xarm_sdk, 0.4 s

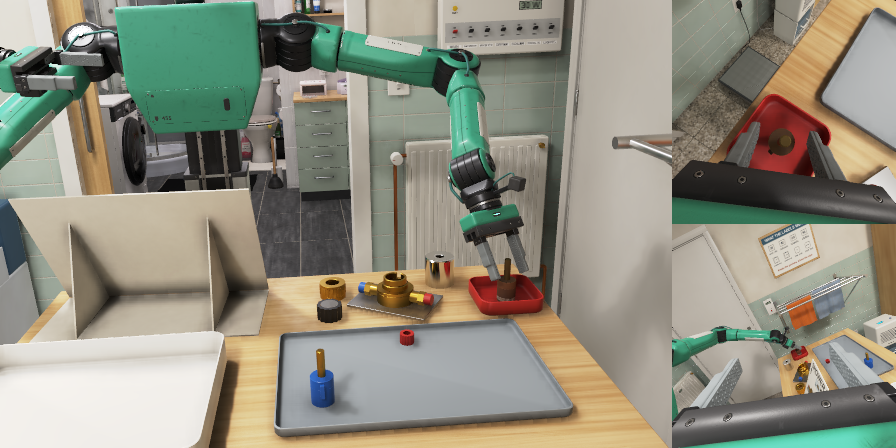R 559 -123 472, 13 99 -7, 96 -14 -23, 110. L 612 619 68, 52 21 -83, 39 -92 0, 60. Base. Camera 1676 222 551, -94 6 -32, 8 100 -4
right.set_servo_cartesian([559.3, -123.1, 472.4, -107.6, -76.3, 9.7])
right.set_gripper_position(850)
left.set_servo_cartesian([612.2, 619.3, 68.1, 179.7, -34.0, 22.8])
left.set_gripper_position(460)
base.move(0.0, 0.0, 0.0)

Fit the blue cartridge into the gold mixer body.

right.set_servo_cartesian([559.2, -123.2, 472.4, -107.4, -76.4, 9.6])
left.set_servo_cartesian([611.6, 619.9, 77.2, 179.7, -34.0, 22.8])
